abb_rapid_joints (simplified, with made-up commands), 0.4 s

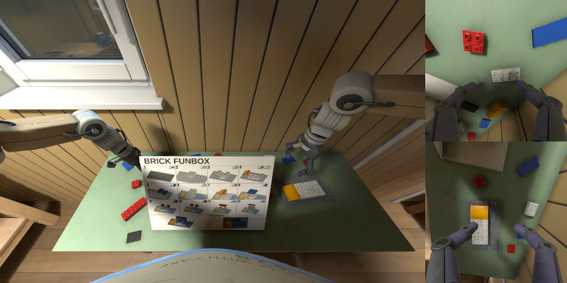R joints 105 41 -115 99 -73 8 139, 399 -317 153, 0 0 -100, 99 15 0, 66, tips 0 -42 146, 0 41 146. L joints 84 42 -110 82 -53 2 -15, 452 310 47, 13 -17 -98, 82 58 0, 73, tips 0 45 146, 0 -44 147. Torso joints 555. Base. Head 0 48. Camera 97 1 622, 67 0 -74, 0 -100 0
T_ROB_R: MoveAbsJ [104.6,40.9,-115.0,99.4,-72.9,7.6,138.9], v10, fine, tool0;
T_ROB_R: g_MoveTo 65.8;
T_ROB_R: Set_thumb [0.0,-41.6,145.7];
T_ROB_R: Set_index [0.0,40.8,146.2];
T_ROB_L: MoveAbsJ [84.1,42.2,-110.0,81.6,-53.0,1.5,-15.0], v10, fine, tool0;
T_ROB_L: g_MoveTo 73.3;
T_ROB_L: Set_thumb [0.0,45.4,146.1];
T_ROB_L: Set_index [0.0,-44.5,146.5];
Set_torso [554.7];
Set_base [0.0,0.0,0.0];
Set_head [-0.1,47.9];

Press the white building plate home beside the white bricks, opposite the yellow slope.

T_ROB_R: MoveAbsJ [104.6,41.0,-115.0,99.6,-72.9,7.6,139.0], v10, fine, tool0;
T_ROB_R: g_MoveTo 65.7;
T_ROB_R: Set_thumb [0.0,-41.8,145.7];
T_ROB_R: Set_index [0.0,41.2,146.2];
T_ROB_L: MoveAbsJ [87.8,29.8,-112.8,71.7,-65.8,4.6,-11.5], v150, fine, tool0;
T_ROB_L: g_MoveTo 73.8;
T_ROB_L: Set_thumb [0.0,45.4,146.2];
T_ROB_L: Set_index [0.0,-44.9,146.5];
Set_base [0.2,0.0,0.0];
Set_head [-0.1,48.1];
